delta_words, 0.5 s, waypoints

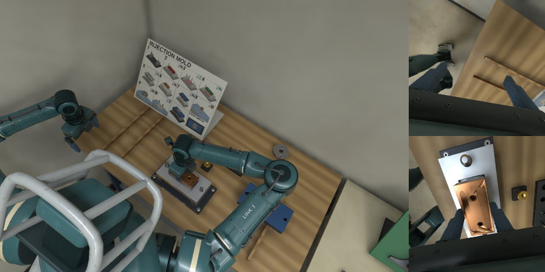R -11 921 399, 0 100 0, 58 0 81, 50. L -383 879 520, 0 100 0, 37 0 93, 110. Base. Camera 1042, 6 85 52, 100 -7 0

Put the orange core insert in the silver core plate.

R down 11 away 2 tipaway 0 close 10 L right 0 B500500500
